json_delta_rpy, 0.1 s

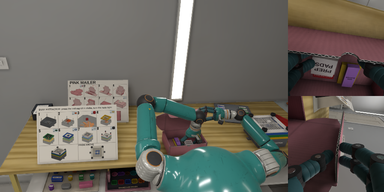R 538 -121 208, 22 97 -9, -15 12 98, 7, tips 0 -12 145, 12 13 147, -12 11 147. L 452 -57 53, 20 4 -98, -18 98 0, 66, tips 0 42 145, 12 -41 146, -12 -41 147. Base. Camera -565 352 944, 87 -11 -48, -11 -99 3

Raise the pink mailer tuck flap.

{"right": {"position": {"x": 0.2, "y": 0.1, "z": 4.5}, "rotation": {"roll": -0.5, "pitch": 5.9, "yaw": 0.0}, "grip": 0.26, "index": {"index_x": 0.0, "index_y": 2.9, "index_z": -0.1}, "middle": {"middle_x": 0.0, "middle_y": 1.7, "middle_z": -0.1}}}
